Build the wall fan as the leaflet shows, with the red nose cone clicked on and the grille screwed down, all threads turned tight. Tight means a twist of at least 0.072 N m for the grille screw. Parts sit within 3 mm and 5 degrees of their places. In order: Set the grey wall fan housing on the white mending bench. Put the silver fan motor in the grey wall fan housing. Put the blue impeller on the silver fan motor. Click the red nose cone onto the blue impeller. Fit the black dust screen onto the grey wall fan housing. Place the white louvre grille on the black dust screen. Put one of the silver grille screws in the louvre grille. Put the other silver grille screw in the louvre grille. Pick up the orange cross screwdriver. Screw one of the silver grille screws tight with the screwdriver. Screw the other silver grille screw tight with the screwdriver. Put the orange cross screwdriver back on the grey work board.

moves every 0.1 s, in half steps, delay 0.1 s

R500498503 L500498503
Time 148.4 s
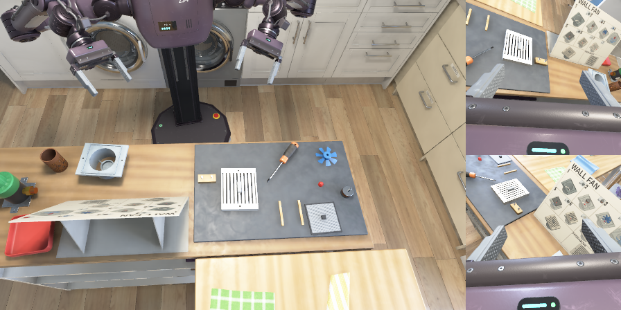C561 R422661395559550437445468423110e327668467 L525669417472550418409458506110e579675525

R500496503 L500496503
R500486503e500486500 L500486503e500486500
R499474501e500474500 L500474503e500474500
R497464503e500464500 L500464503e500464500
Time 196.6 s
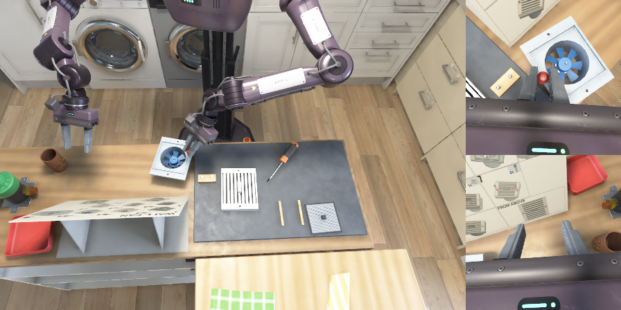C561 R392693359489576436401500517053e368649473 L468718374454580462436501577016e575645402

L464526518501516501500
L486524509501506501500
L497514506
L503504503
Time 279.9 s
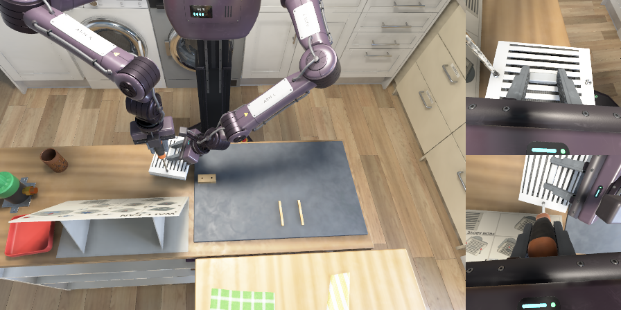C561 R454690360500600499598500521029e395598395 L456723375424564511515500599039e564632393

R500490503501492499500e507478501
R500490503500456500500e513468501
R500494503500416500500
R499496501500400500500
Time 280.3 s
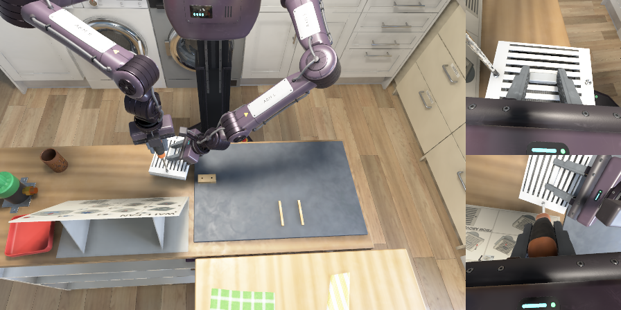C561 R454689360500600500590500544029e396592396 L456723375424564511515500599039e564632393

R499498499499398501500
R500498500499398501500
R500498500500398500500
R500498500500396500500
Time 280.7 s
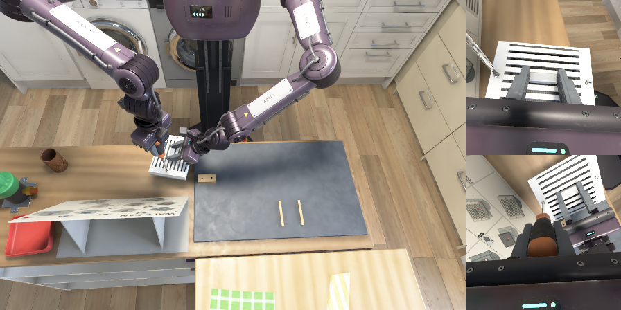C561 R454689359500600500532500595029e397590397 L456723375424564511515500599039e564632393

R500498500499396501500e516482498
R501498499499396501500
R503498500500396500500
R503498500500398500500e504504496
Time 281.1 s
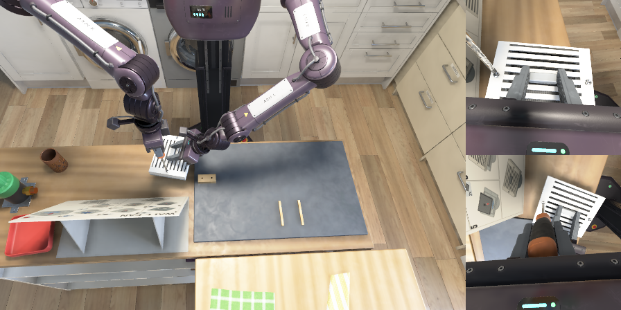C561 R454689359500600500455500589029e399586397 L456723375424564511515500599039e564632393

R501498501500398500500
R501500501500396500500e507502496
R503498500500396500500e504506496
R503498503500396500500
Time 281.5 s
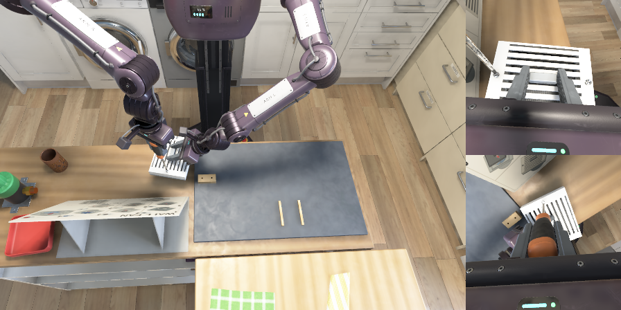C561 R454689358500600500405500530029e399587397 L456723375424564511515500599039e565632393

R503498503500396500500e504502496
R503498503499396501500
R503500503500398500500e506500497
R503498503500396500500e501508496
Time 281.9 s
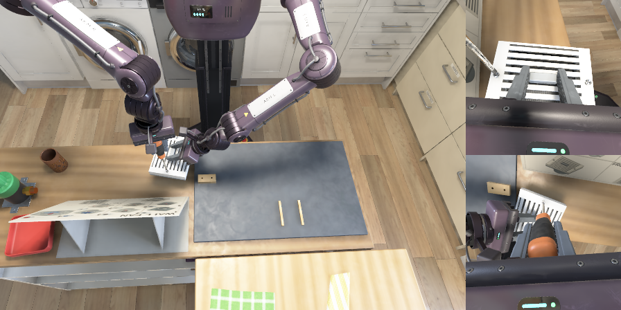C561 R455689359500600500412500453029e399587396 L456723375424564511515500599039e564632393

R503498503500396500500
R503498503500396500500e503502497
R502498504500398500500
R502498504500398500500
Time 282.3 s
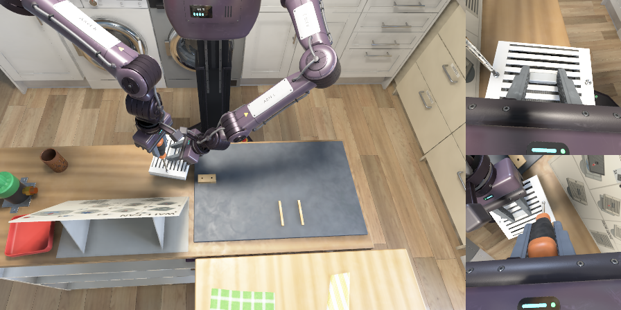C561 R455689359500600500472500404029e399587396 L456723375424564511515500599039e564632393

R502500504500402500500e500506497
R500506503500440500500
R500512503500488500500
R501508501500542500500
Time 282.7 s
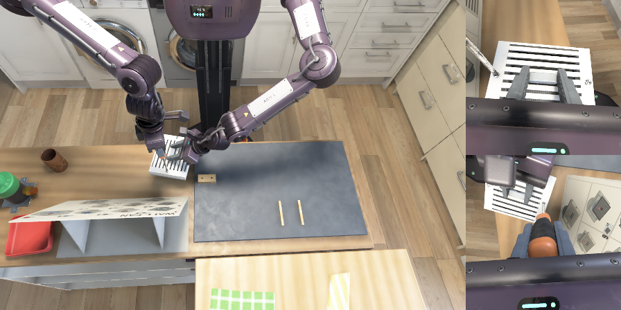C561 R455690359500600500527500404029e399588396 L456723375424564511515500599039e565632393

R501502501500584500500
R500502500500600500500
R500502500500604500500
R499502501500606500500e497514497
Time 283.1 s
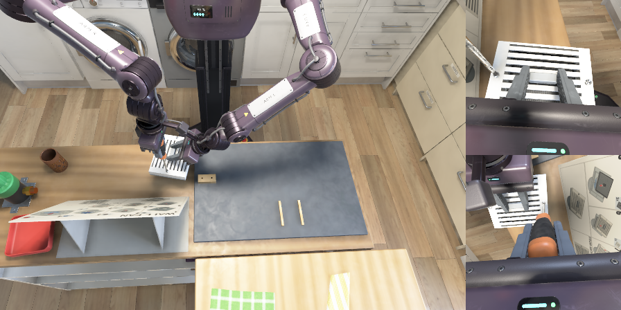C561 R455690359500600500467500406029e397592395 L456723375424564511515500599039e564632393

R499502501500606500500
R499502501500606500500
R499502501500606500500e498516496
R497502503500606500500
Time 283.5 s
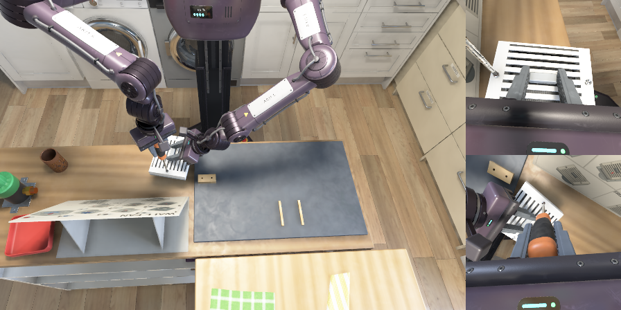C561 R455690358500600500414500449029e396595395 L456723375424564511515500599039e565632393

R497502503500606500500e501502499
R497502503500606500500e504498498
R499502504500604500500
R499502504500604500500e506500497
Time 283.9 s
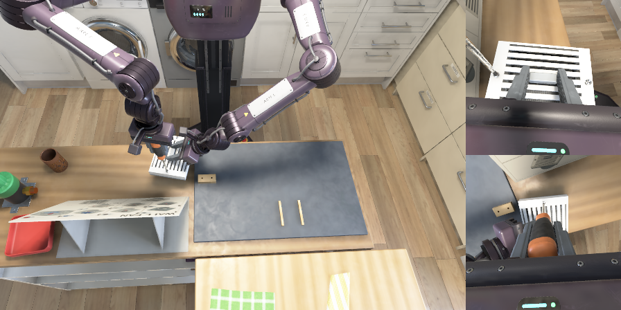C561 R454690358500600500407500535029e395596396 L456723375424564511515500599039e564632393

R499502504500606500500
R499502504500606500500e504510496
R499502504500604500500e506498497
R500502506500604500500e506496497
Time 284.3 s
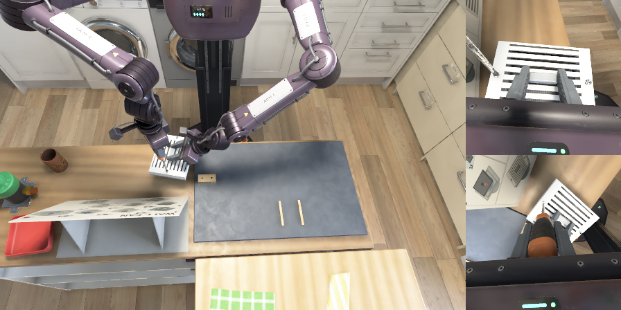C561 R454690359500600499452501587029e395596396 L456723375424564511515500599039e564632393

R500502506501604501500
R502502504501604501500e507500496
R502502504501606499500e508494497
R502502504500604500500
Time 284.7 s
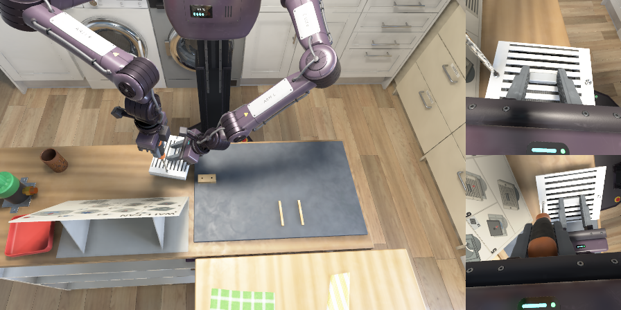C561 R454690359500600500538500593029e395595396 L456723375424564511515500599039e564632393

R503502506500604500500e507500496
R502502504500606500500
R502502504500598500500e504508496
R502502504501560499500
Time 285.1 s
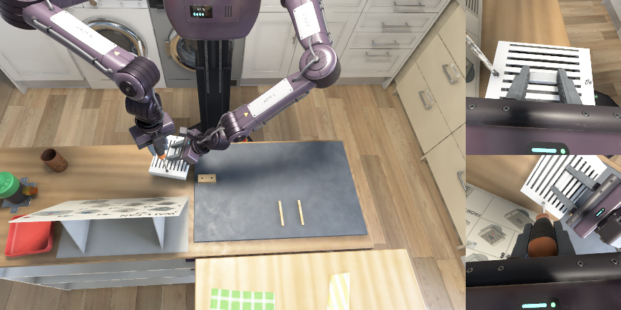C561 R454690359500600499593501538029e395596396 L456723375424564511515500599039e564632393

R500502503500520500500
hold
hold
R500496503
R500490503500492500500
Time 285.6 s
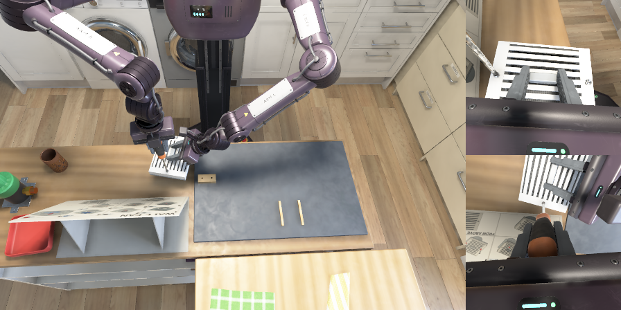C561 R454690359500600499598500521029e395596396 L456723375424564511515500599039e564632393

R500488503501456501500
R500494503501416501500
R500498500500400500500e508482500
R500498500500396500500
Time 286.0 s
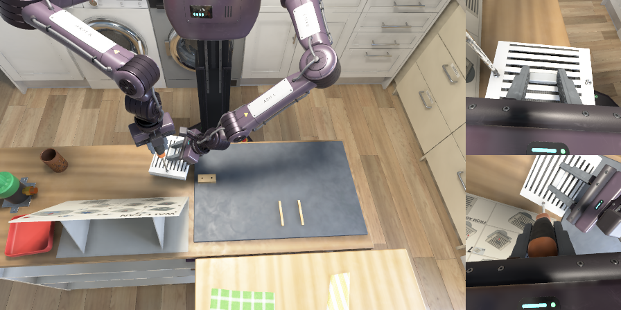C561 R454689360500600500585500552029e395595396 L456723375424564511515500599039e564632393

R500498500500396500500
R500498500500398500500e513482498
R500498500500396500500
R500498500500396500500
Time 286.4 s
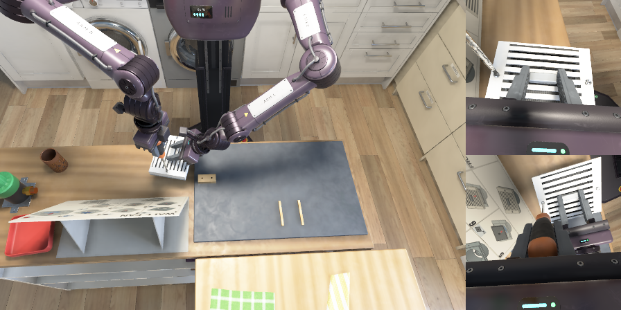C561 R454689359500600500522500597029e397591396 L456723375424564511515500599039e565632393

R500498500500398500500e514480500
R501498499499398499500e507492498
R501498501499396501500
R501498501499396501500
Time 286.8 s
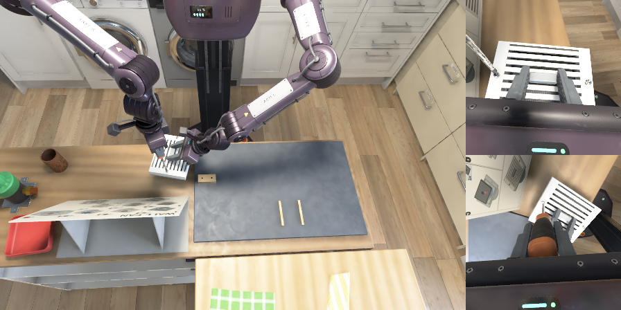C561 R454689359500600500438500578029e398587397 L456723375424564511515500599039e564632393

R504498501500396500500e504506496
R504498501500398500500
R501500501500398500500e504506496
R504498501500396500500
